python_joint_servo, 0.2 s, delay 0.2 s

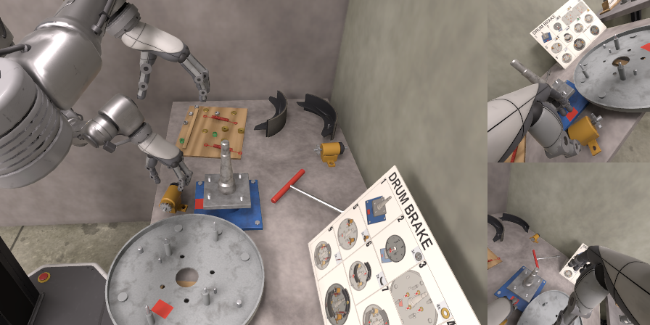R joints 90 41 -58 105 -116 98 -102, 575 -5 433, 0 0 -100, 100 0 0, 104, tips 9 -10 133, 25 112 135, 7 113 135, -11 113 131. L joints 11 12 -38 120 -1 -87 28, 517 77 99, 0 1 -100, -96 28 0, 56, tips 13 -15 134, 26 -87 135, 7 -87 135, -11 -43 72. Torso joints 811. Base. Camera 683 -665 804, 4 76 -65, 100 -5 0
right.servo_j([1.574, 0.713, -1.017, 1.836, -2.026, 1.704, -1.784])
right.gripper.move(0.104)
right.move_thumb(0.009, -0.010, 0.133)
right.move_index(0.025, 0.112, 0.135)
right.move_middle(0.007, 0.113, 0.135)
right.move_ring(-0.011, 0.113, 0.131)
left.servo_j([0.185, 0.204, -0.660, 2.090, -0.022, -1.521, 0.487])
left.gripper.move(0.056)
left.move_thumb(0.013, -0.015, 0.134)
left.move_index(0.026, -0.087, 0.135)
left.move_middle(0.007, -0.087, 0.135)
left.move_ring(-0.011, -0.043, 0.072)
torso.move(0.811)
base.move(0.000, 0.000, 0.000)

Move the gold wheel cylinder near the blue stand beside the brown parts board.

left.servo_j([0.148, 0.212, -0.667, 2.027, -0.026, -1.413, 0.484])
left.move_middle(0.007, -0.088, 0.135)
